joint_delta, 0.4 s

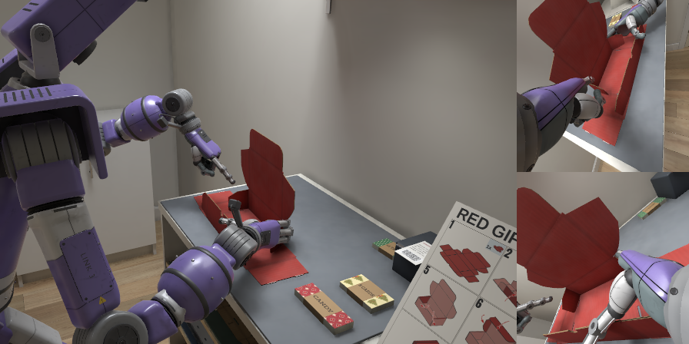R joints 32 28 -17 110 59 -36 58, 519 -61 880, 16 95 -26, 96 -21 -17, 96, tips 16 -37 106, 21 130 107, 4 130 109, -12 131 104. L joints 64 44 -27 113 64 -91 -6, 481 185 911, -10 11 -99, -66 73 15, 0, tips 31 -83 87, 27 -145 95, 6 -40 64, -10 -37 59. Torso joints 406. Base. Camera 40 -938 1411, 45 81 -37, 88 -48 2

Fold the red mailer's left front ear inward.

R493499493490513526470500t487502500i500500500m500500500r500500500 L497511510498511501491500t499500500i500502501m500500500r500500500 B500500500
